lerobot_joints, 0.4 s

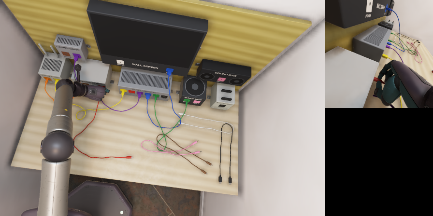R joints -2 65 20 59 -68 66 143, 740 2 52, 35 -1 -94, -3 -100 0, 0, tips 16 37 106, 19 56 108, 7 45 63, -10 43 55, -22 42 50. Torso joints 621. Base. Camera 310 -265 1158, 33 -6 -94, 12 -99 11
{"j1.pos": -1.6, "j2.pos": 65.0, "j3.pos": 19.5, "j4.pos": 59.5, "j5.pos": -67.5, "j6.pos": 65.7, "j7.pos": 142.5, "grip.pos": 0, "thumb_x.pos": 16.4, "thumb_y.pos": 36.5, "thumb_z.pos": 106.1, "index_x.pos": 18.5, "index_y.pos": 55.7, "index_z.pos": 108.4, "middle_x.pos": 6.7, "middle_y.pos": 45.0, "middle_z.pos": 62.8, "ring_x.pos": -9.7, "ring_y.pos": 42.9, "ring_z.pos": 55.4, "little_x.pos": -22.1, "little_y.pos": 42.2, "little_z.pos": 50.4, "t1.pos": 620.5, "forward.pos": 0.0, "left.pos": 0.0, "turn_left.pos": 0.0}

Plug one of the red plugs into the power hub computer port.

{"j1.pos": -1.7, "j2.pos": 65.8, "j3.pos": 19.5, "j4.pos": 57.7, "j5.pos": -67.4, "j6.pos": 65.9, "j7.pos": 141.6, "grip.pos": 0, "thumb_x.pos": 18.6, "thumb_y.pos": 50.5, "thumb_z.pos": 97.8, "index_x.pos": 21.5, "index_y.pos": 41.7, "index_z.pos": 99.4, "middle_x.pos": 6.7, "middle_y.pos": 45.0, "middle_z.pos": 62.8, "ring_x.pos": -10.2, "ring_y.pos": 43.5, "ring_z.pos": 55.5, "little_x.pos": -21.6, "little_y.pos": 41.8, "little_z.pos": 50.9, "t1.pos": 620.5, "forward.pos": -0.2, "left.pos": 0.0, "turn_left.pos": 0.0}
